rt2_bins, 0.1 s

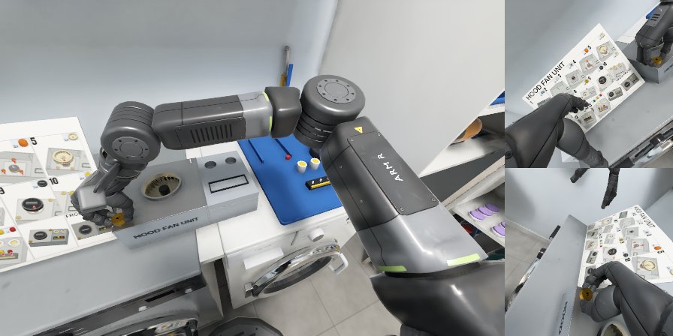R 417 159 112, 0 0 -100, 24 97 0, 18, tips 15 31 124, 24 64 125, 6 64 125, -10 41 58, -21 40 52. L 332 422 204, 0 0 -100, -100 9 0, 96, tips 15 12 123, 21 -106 124, 4 -106 125, -13 -107 122, -28 -104 102. Base. Head -20 35. Camera 142 -28 444, 69 -28 -67, -34 -94 5

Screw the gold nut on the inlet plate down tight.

0 128 128 128 128 128 96 247 128 128 128 128 128 128 128 128 128 128 128 127 128 128 128 128 128 128 128 128 128 0 128 128 128 128 128 128 128 128 128 128 128 128 128 128 128 128 128 128 128 128
